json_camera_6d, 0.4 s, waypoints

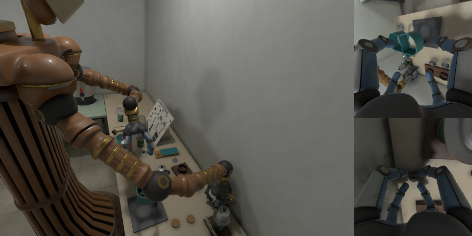R 244 507 1004, -3 86 50, -94 -20 28, 44, tips 0 -32 179, 31 0 178, 0 31 178, -31 0 178. L -201 195 892, 21 98 -7, -85 21 48, 135, tips 0 82 179, 74 0 179, 0 -73 179, -72 0 179. Base. Camera 948, 10 -86 -50
{"right": {"position": [0.244, 0.507, 1.004], "rotation": [-0.343, 0.464, -0.816, -0.939, -0.200, 0.281], "gripper": 0.044, "thumb": [0.000, -0.032, 0.179], "index": [0.031, 0.000, 0.178], "middle": [0.000, 0.031, 0.178], "ring": [-0.031, 0.000, 0.178]}, "left": {"position": [-0.201, 0.195, 0.892], "rotation": [-0.480, 0.041, -0.876, -0.852, 0.215, 0.477], "gripper": 0.135, "thumb": [0.000, 0.082, 0.179], "index": [0.074, 0.000, 0.179], "middle": [0.000, -0.073, 0.179], "ring": [-0.072, 0.000, 0.179]}, "base": [0.000, 0.000, 0.000]}

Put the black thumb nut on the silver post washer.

{"right": {"position": [0.242, 0.519, 1.011], "rotation": [-0.343, 0.465, -0.816, -0.939, -0.198, 0.282], "gripper": 0.044, "thumb": [0.000, -0.032, 0.179], "index": [0.032, 0.000, 0.178], "middle": [0.000, 0.032, 0.178], "ring": [-0.031, 0.000, 0.178]}, "left": {"position": [-0.234, 0.189, 0.921], "rotation": [-0.362, -0.108, -0.926, -0.892, 0.329, 0.311], "gripper": 0.103, "thumb": [0.000, 0.067, 0.179], "index": [0.055, 0.000, 0.179], "middle": [0.000, -0.053, 0.179], "ring": [-0.052, 0.000, 0.179]}, "base": [0.000, 0.000, 0.000]}
